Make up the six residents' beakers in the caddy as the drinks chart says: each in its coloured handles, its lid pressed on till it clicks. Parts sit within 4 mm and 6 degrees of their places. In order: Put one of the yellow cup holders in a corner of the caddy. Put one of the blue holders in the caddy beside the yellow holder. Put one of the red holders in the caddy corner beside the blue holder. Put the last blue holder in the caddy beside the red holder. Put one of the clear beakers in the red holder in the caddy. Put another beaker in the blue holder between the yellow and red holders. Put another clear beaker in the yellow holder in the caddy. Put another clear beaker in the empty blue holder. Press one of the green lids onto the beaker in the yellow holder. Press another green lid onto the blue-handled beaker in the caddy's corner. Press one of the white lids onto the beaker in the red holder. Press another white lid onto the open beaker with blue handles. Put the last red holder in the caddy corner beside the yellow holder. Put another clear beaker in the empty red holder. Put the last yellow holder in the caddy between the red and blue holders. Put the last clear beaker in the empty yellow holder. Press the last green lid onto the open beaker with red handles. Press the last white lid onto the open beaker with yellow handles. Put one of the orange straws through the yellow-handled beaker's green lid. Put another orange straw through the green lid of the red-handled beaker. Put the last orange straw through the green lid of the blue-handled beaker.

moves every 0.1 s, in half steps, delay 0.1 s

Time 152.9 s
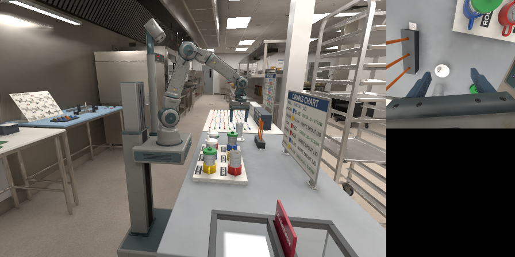C515 R570568547499600504401500489082e493467542

R528508595496490499500
R529510597498492499500
R530510595498492499500
R529514593498492499500
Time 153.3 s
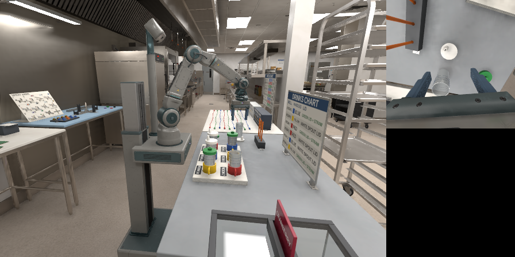C515 R576569568500600501402500482082e499470550

R524518581
R516524557500498500500
R509522533500498500500
R504512512
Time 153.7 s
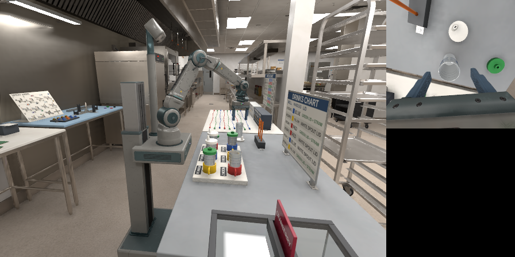C515 R580574583499600500402499479082e506475558

R501504503
hold
hold
R500512500500500500489
R497526501
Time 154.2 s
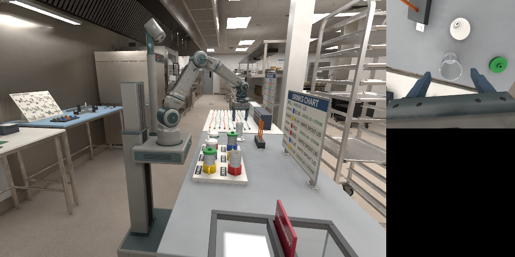C515 R581575584500600500402500478082e507476559

R497538501
R500542500
R500536500
R500526500501500498500
